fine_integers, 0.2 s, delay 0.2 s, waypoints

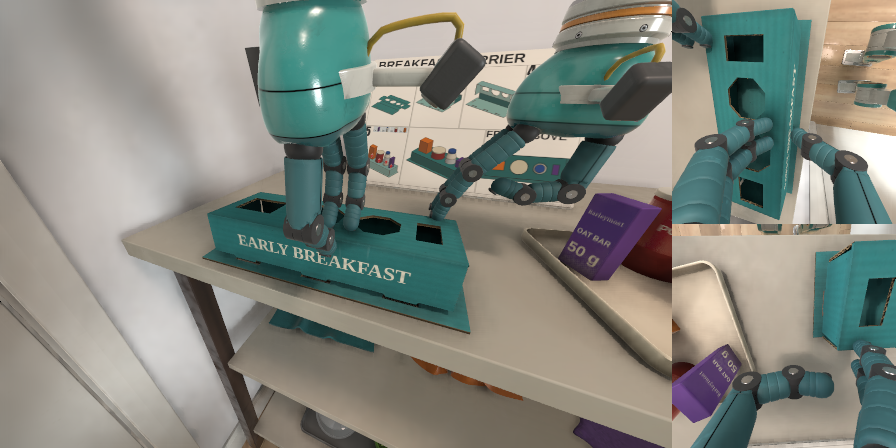R 456 -82 61, 0 3 -100, 1 100 3, 36, tips 0 28 105, 12 81 143, -12 82 143. L 355 94 71, 21 1 -98, -98 1 -21, 19, tips 0 16 146, 12 -21 146, -12 -19 146. Base. Head 20 28. Camera 188 31 171, 83 30 -47, 34 -94 0
45626,-8231,6054,177,31397,506,3629,0,2791,10521,1152,8090,14312,-1151,8171,14307,35503,9403,7056,-20939,21096,-2084,1866,0,1598,14593,1151,-2055,14634,-1152,-1902,14648,0,0,0,3435,4913

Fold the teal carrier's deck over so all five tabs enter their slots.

45513,-8339,5657,118,31417,198,3261,0,2791,10518,1151,7320,14706,-1151,8080,14348,35503,9403,6456,-20997,21150,-1981,1846,0,1611,14586,1152,-1955,14633,-1152,-2085,14642,7,-18,-1,3464,4906
